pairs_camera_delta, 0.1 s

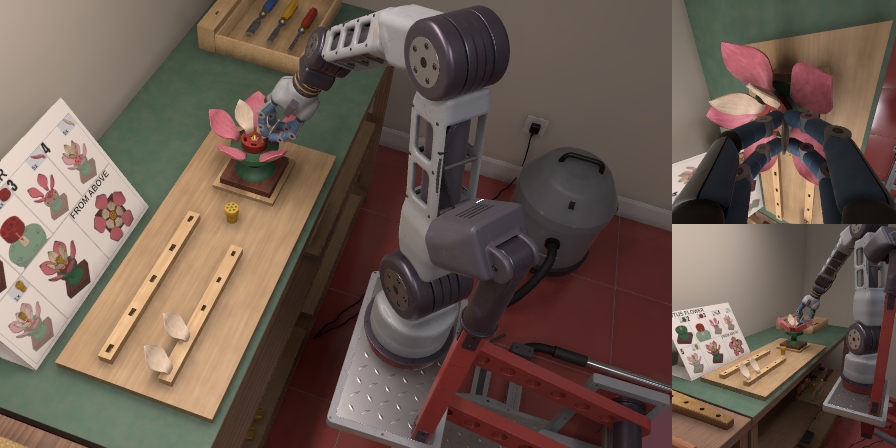R -132 -203 1381, -49 43 76, 81 54 21, 0, tips 18 -7 146, 18 7 146, -18 7 146, -18 -7 147. Base. Camera 1147, 9 -62 -78

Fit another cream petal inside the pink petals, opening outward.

position x=-1 y=+4 z=+4 thumb thumb_x=+0 thumb_y=+13 thumb_z=-6 index index_x=+0 index_y=-18 index_z=-10 middle middle_x=+0 middle_y=-21 middle_z=-11 ring ring_x=+0 ring_y=+21 ring_z=-11 | base forward=+0 left=+0 turn_left=+0.0
